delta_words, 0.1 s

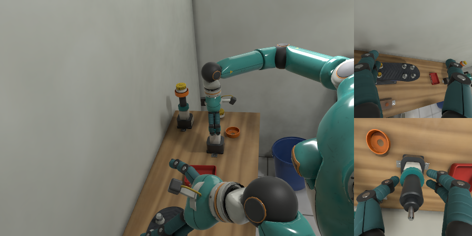R 65 738 1037, 0 100 1, -9 1 -100, 53, tips 0 -36 146, 12 34 146, -12 34 147. L -77 461 425, -69 48 53, 34 -43 83, 126, tips 0 75 145, 12 -74 147, -12 -74 147. Base. Camera 1650, -6 55 83, 99 11 0

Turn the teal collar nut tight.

R right 0 ccw 27 open 1t500499500i500500500m500501500 L right 0
